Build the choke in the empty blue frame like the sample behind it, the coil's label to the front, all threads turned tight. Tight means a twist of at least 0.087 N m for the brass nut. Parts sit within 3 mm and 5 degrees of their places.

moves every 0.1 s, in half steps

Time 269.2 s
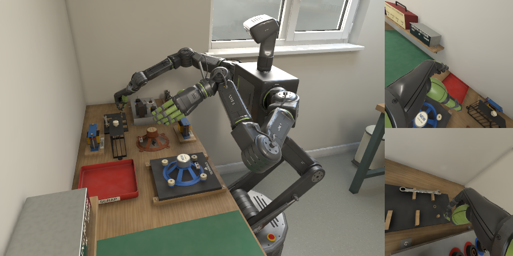C529 R401653589482598501404482523000t515541624i517554625m506544569r490541562l479540556e496587623 L479591455422555530536499593096t515512623i521394624m504394625r487393622l472396602e555602406

R510454498502500551500i500497500m500500505e530514544
R506464497499500540500t500506498i501494498m500500501r500500501l501500500
R504476498500500524500i501494498m500500497r500500497l501500498
R503488500501500511500
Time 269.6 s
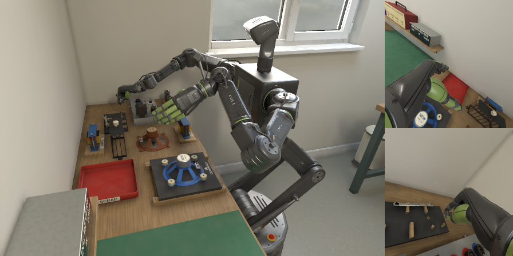C529 R401644589455589502413455522000t515541625i517553626m506544573r490540565l479539559e501590631 L479591455422555530536499593096t515512623i521394624m504394625r487393622l472396602e554603406

Rm500500497r500500497l500500497
Rm500500497r500501498
Rr500501498l500501498
Rt500504499i500497499
Rt500493501i499511502m500500501
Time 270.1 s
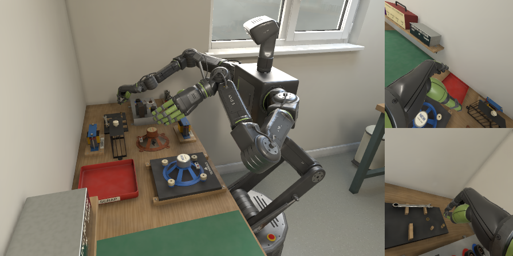C529 R401644589453588502414454522000t515541625i517553626m506544569r490541561l479540555e501590631 L479591455422555530536499593096t515512623i521394624m504394625r487393622l472396602e554603406

Rt500475503i498526503m500500502r500500501l500500501
R501496499t500454500i497546499m500500504r500500502l500500502
Rt501460499i499536498m500500502r500501503l501499503
Rt501472496i501522496m500500502r500500502l501499503
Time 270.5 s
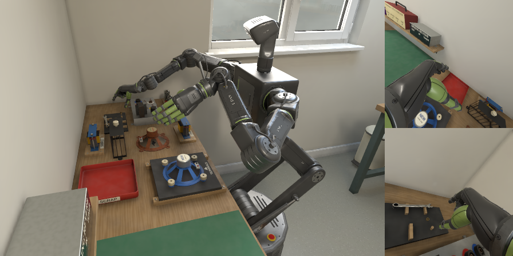C529 R401644589453588502414454522051t515502626i514594627m506544572r490541563l478540557e501590631 L479591455422555530536499593096t515512623i521394624m504394625r487393622l472396602e554603406

Rt500485497i501512497m500500502r500500502
Rl500500502
Rr500499501l500500501
Rm500500501r500499501
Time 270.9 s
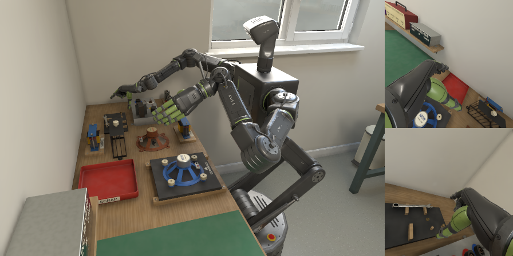C529 R401644589453588502414454522071t515488623i515604624m506544574r490541565l479539560e501590631 L479591455422555530536499593096t515512623i521394624m504394625r487393622l472396602e554603406

Rr500499501
hold
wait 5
R497506497498502493500t500515501i500491501
R488518492496506486500t500517499i500488501
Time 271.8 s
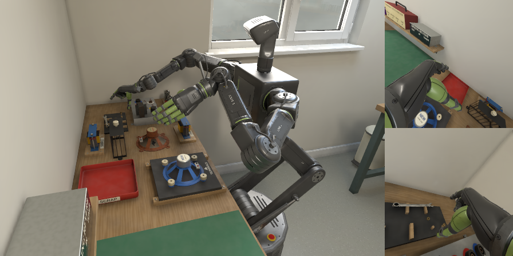C529 R400646589457590502413458524060t515496624i515599625m506544574r490540566l479539560e500590630 L479591455422555530536499593096t515512623i521394624m504394625r487393622l472396602e554603406

R477528487496510472500t500515496i500488500
R468536485494516459500t500511490i500488491
R468540485494518454500t501511485i501487484
R472542486495516455500t501512487i501489484
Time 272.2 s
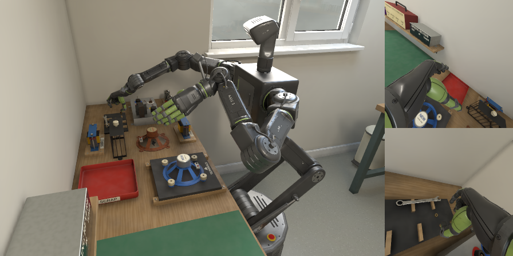C529 R395655586486599501407486535034t516513612i516580613m506544574r490540566l479539560e491590616 L479591455422555530536499593096t515512623i521394624m504394625r487393622l472396602e554603406

R484536488496512466500t501513492i501491491
R494528492498508479500t501510497i501490497
R500514500t500505499i501489499
Rt501506500i501495500
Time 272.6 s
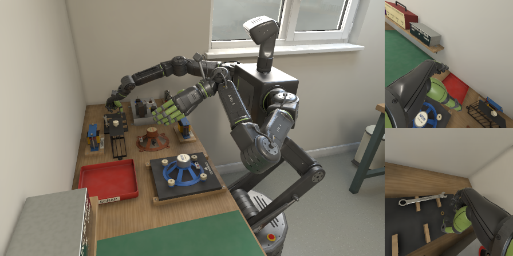C529 R393661584500600500408500540017t517524606i517568608m506544574r490540566l479539560e486595603 L479591455422555530536499593096t515512623i521394624m504394625r487393622l472396602e554603406

Rt500502500i500499500
Rt500500499i501496498m500500499r500500499l500500499
Rt500498500i500498500m499500500r500500501l501500500
Rt500500499i500498500m499500500r500500501l501500500
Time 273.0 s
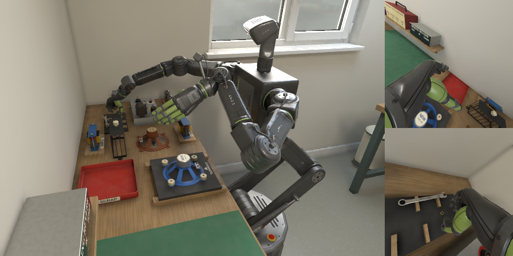C529 R393661584499600500408499540014t517526606i518565607m506543574r490540565l479539559e486595604 L479591455422555530536499593096t515512623i521394624m504394625r487393622l472396602e554603406

Rt501509497i501492497m500500498r500501498l500500499
Rt500502500i500498500m501500500r500501500l499500500
Rt500507499i501494498m501500498r500500498l500500499
Rt500498502i499504502m500500502r500500501l500500501
Rt500498501
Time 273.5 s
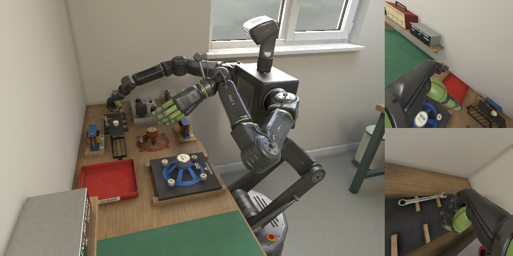C529 R393661584499600500408499540005t517532605i518561606m507543573r490540565l479539559e486595604 L479591455422555530536499593096t515512623i521394624m504394625r487393622l472396602e554603406

hold
R503498500
R501504501
R501514501501502499500
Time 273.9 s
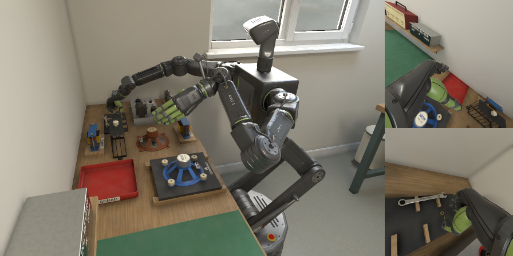C529 R393661585499600500408499540011t517529606i517565608m506543575r490541566l478539560e486595604 L479591455422555530536499593096t515512623i521394624m504394625r487393622l472396602e554603406

R501526499
R503534497
R503530500499502499500
R503520500
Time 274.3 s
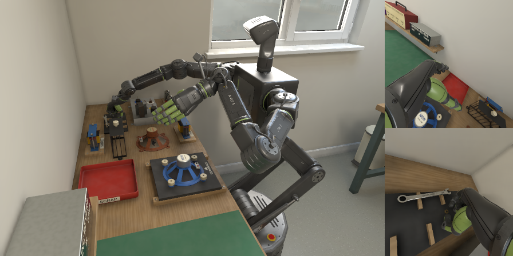C529 R393668584501600500409501541011t517528606i517565608m506543575r490541566l478539560e486599601 L479591455422555530536499593096t515512623i521394624m504394625r487393622l472396602e554603406

R503508500500500500500
R503500500
hold
Rt500505500i501495500
hold
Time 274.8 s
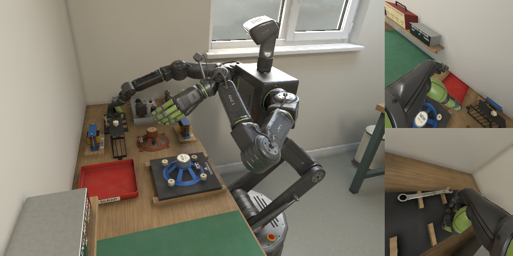C529 R393669584501600500409501541010t517529606i518564608m506543575r490541566l478539560e486600601 L479591455422555530536499593096t515512623i521394624m504394625r487393622l472396602e554603406

Ri500495500
Rt500502500i500495500
Ri500495500
Rt500502500i501495500
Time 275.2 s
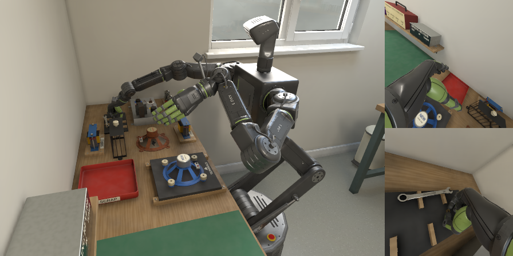C529 R393669584501600500409501541002t517534606i518558608m506543575r490541566l478539560e486600601 L479591455422555530536499593096t515512623i521394624m504394625r487393622l472396602e554603406

Rt500503500i501495500
Rt500503500i501495500
Rt500500499i500499499
Rt500502498i500497497m500500498r500500498l501500498
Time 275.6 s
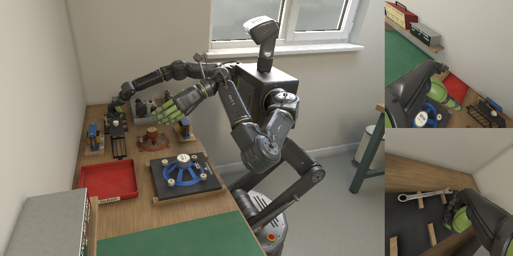C529 R393669584501600500409501541000t517534607i519555609m506543575r490541566l478539560e486600601 L479591455422555530536499593096t515512623i521394624m504394625r487393622l472396602e554603406

Rt501503497m500500497r500500497
Rt501505498i501496498m500500497l501500497
Rm500500497r500500497
Ri501495498m500500497r500500497l500500497
